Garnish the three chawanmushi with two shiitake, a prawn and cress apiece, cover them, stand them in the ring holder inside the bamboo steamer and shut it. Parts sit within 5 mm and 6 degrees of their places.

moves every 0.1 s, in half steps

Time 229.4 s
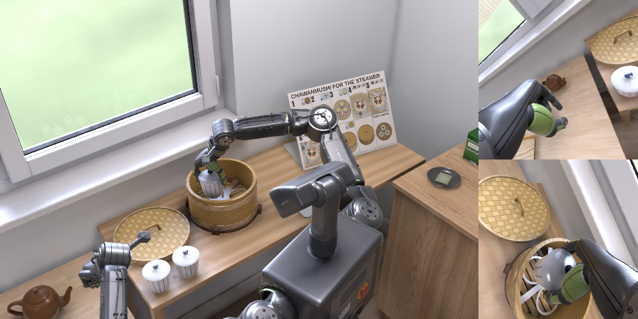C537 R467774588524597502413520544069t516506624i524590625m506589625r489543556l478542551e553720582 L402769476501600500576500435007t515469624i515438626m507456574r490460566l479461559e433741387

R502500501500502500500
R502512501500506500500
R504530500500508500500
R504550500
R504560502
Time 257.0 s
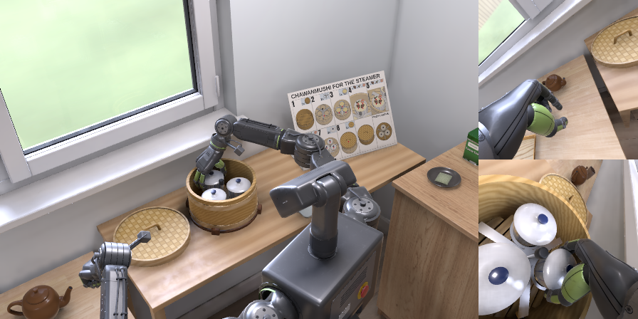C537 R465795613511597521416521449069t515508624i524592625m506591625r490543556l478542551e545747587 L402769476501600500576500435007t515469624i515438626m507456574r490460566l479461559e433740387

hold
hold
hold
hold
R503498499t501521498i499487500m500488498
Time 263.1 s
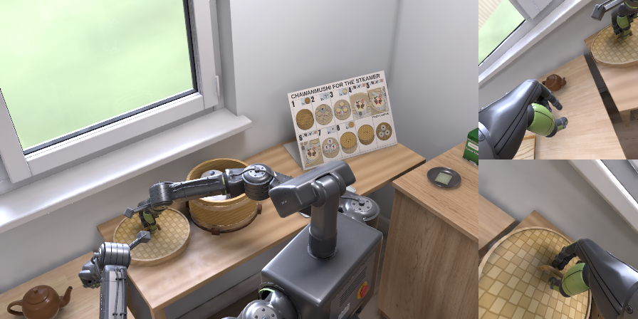C537 R413804568500600500443500582019t515530625i523564625m506565625r490540566l478539560e504750555 L402769476501600500576500435007t515469624i515438626m507456574r490460566l479461559e433740387

Rt500504500i500495500m500495500
Rt500504500i500495500m500495500
Rt500505500i500494500m500495500
Rt499505500i500494500m500495500
Rt499505500i500494500m500495500
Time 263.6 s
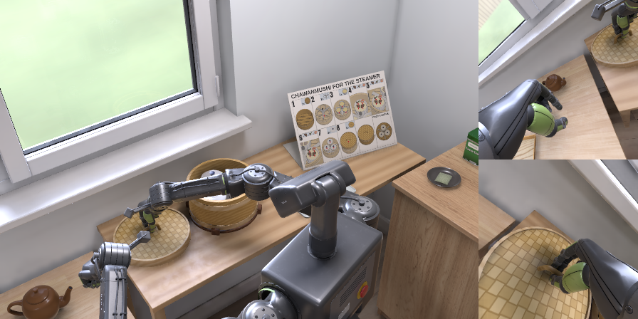C537 R413803567500600500443500582006t515536625i524556626m506557625r490540566l478539560e504750555 L402769476501600500576500435007t515469624i515438626m507456574r490460566l479461559e433740387

Rt500500499i500494500m500495500
Ri500497500m500495500
Rt501506498i499497498m500499499r500500499
R505490498t501512497i499495497m500498498r500500497l501500498
R508474493t501517495i499496497m499498497
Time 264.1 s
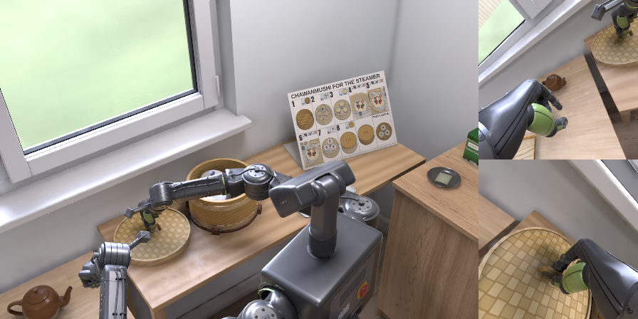C537 R413803567500600500443500582002t515535625i523552626m506553625r490540565l478539559e504749555 L402769476501600500576500435007t515469624i515438626m507456574r490460566l479461559e433740387

R512450488r500500497l501500497e507486508
R517428481t502513496m499496498r500500497
R520414476t503507498i499495498m500495498r500500497l501500497
R520404474i498494498r500500497
R521404472
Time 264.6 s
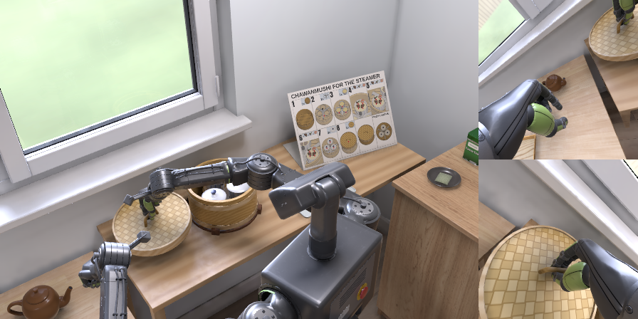C537 R417784562500600500443500582000t515542623i524551625m506552624r490540561l479539555e507741557 L402769476501600500576500435007t515469624i515438626m507456574r490460566l479461559e433741387

R521402472t502506498r500500497l500500498e506440492
R527404479e511442496
R536406492t502507498m500498499l500500498e518448504
R550416511r499501498l500501498e529456518
R561430534498502499500e542464534
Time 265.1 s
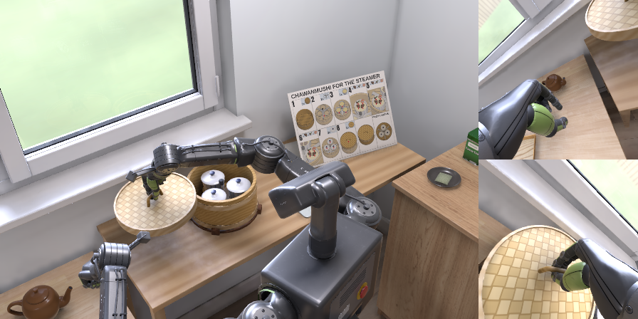C537 R425760559500600500444500583000t515542623i523551625m506552624r490540558l479540552e513726559 L402769476501600500576500435007t515469624i515438626m507456574r490460566l479461559e433741387

R568446553498504499500
R571454562500506500500m499496498r500502499l500501499
R571460562500506500500
R571460561500504500500m500497499
R571460561501504498500e560484533
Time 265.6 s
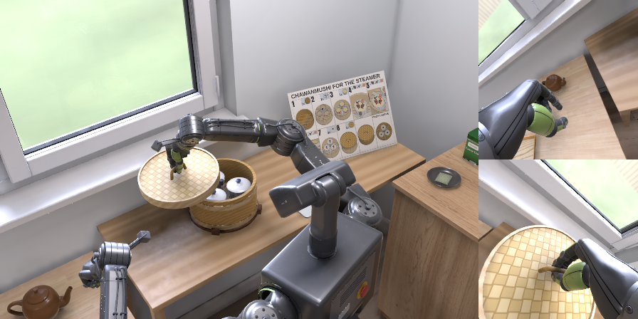C537 R444748575500600500448500585000t515542623i523551625m506551624r490542556l478541551e529722572 L402769476501600500576500435007t515469624i515438626m507456574r490460566l479461559e433740387

R571458562501506498500e562484528
R572462563500506500500e558490526
R572464565500504500500e558496526
R572478565500504500500e558502526
R571502562500506500500e562514528
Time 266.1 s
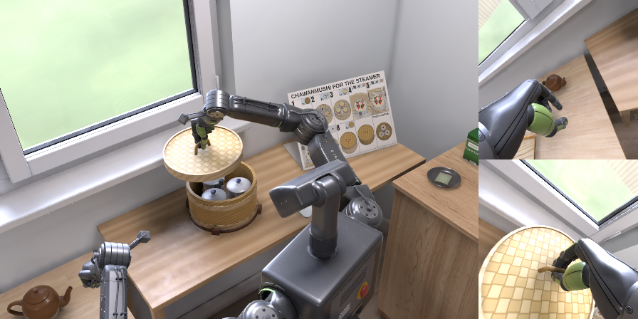C537 R463739592500600500452500588000t515542623i523551625m506552625r490542556l478541551e546720580 L402769476501600500576500435007t515469624i515438626m507456574r490460566l479461559e433740387

R561534554e557530530
R543564537500502500500e547538528
R524582520500502500500e536542523
R510586507e521540516
R504574502
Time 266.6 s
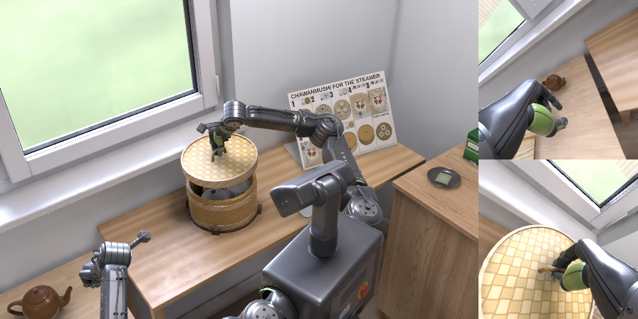C537 R473757601500600500454500589000t515542623i523551625m506552625r490542556l478541551e558730587 L402769476501600500576500435007t515469624i515438626m507456574r490460566l479461559e433741387

R503554499
R503532499
R503512499
hold
hold
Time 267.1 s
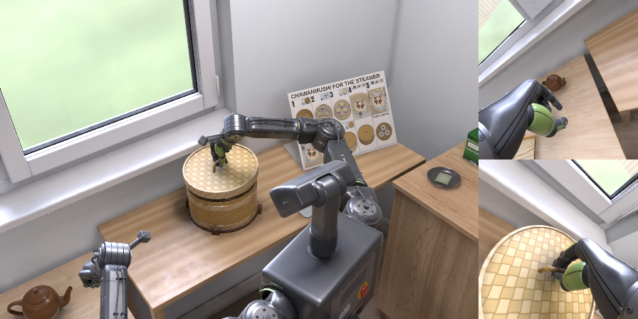C537 R473766601500600500454500589000t515542623i523551625m506552625r490542556l478541551e559734589 L402769476501600500576500435007t515469624i515438626m507456574r490460566l479461559e433741387

hold
R503498499500506500500
R502502496500512500500
R502502495500516500500
R502502495500516500500
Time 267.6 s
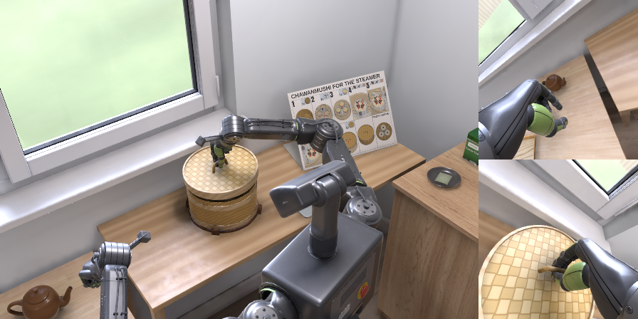C537 R473767601500600500461500592000t515542623i523551625m506552625r490542556l478541551e558734588 L402769476501600500576500435007t515469624i515438626m507456574r490460566l479461559e433741387

R502502495500514500500
R502504496500514500500
R503510497501512498500
R503514497501508498500
R503518497500504500500
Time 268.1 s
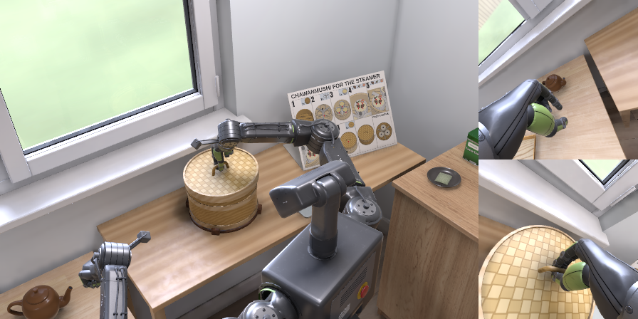C537 R473770600501600500472500596000t515542623i523551625m506552625r490542556l478541551e555735588 L402769476501600500576500435007t515469624i515438626m507456574r490460566l479461559e433741387

R503518499
R502510501
hold
hold
R503496499
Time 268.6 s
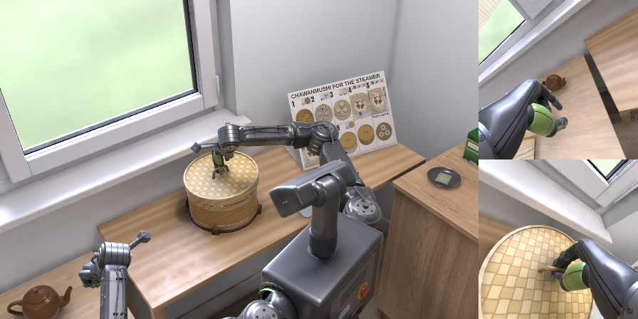C537 R473773600500600500472500596000t515542623i523551625m506552625r490542556l478541551e555736588 L402769476501600500576500435007t515469624i515438626m507456574r490460566l479461559e433741387

hold
R503502499
R503506499
R504508500499502502500t501506498i499494498m499496498l500501500
R504506500
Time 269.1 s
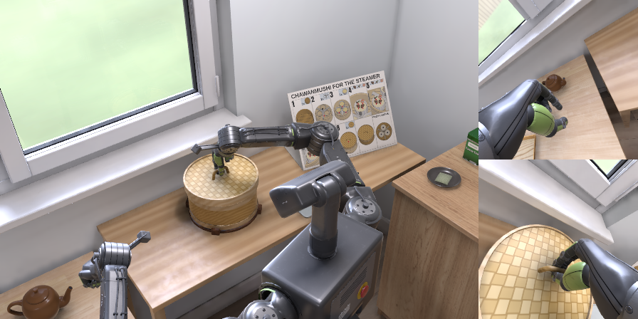C537 R473774600500600499473501596000t515542623i523551625m506552625r490542556l478541551e555737588 L402769476501600500576500435007t515469624i515438626m507456574r490460566l479461559e433741387

R503502499
R503500499t502509497i499496498m500497498
R503496499
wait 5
R502498501t501505498i499497499m500498499
Rt500501500i500499500m500499500
Rt500498500i500502500m500502500
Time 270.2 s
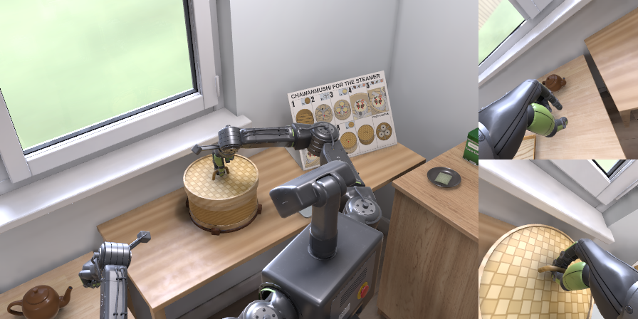C537 R473775600500600499473500596000t515542624i524551625m506552624r490543556l478542551e555737588 L402769476501600500576500435007t515469624i515438626m507456574r490460566l479461559e433741387

Rt500496500i500504500m500504500
Rt500493500i500509501m500507500r500500501l500500501
Rt500485501i500516501m500515501r500500503l500498504
Rt500486501m500513501r500499503l501497504
Rr500498507l501499503
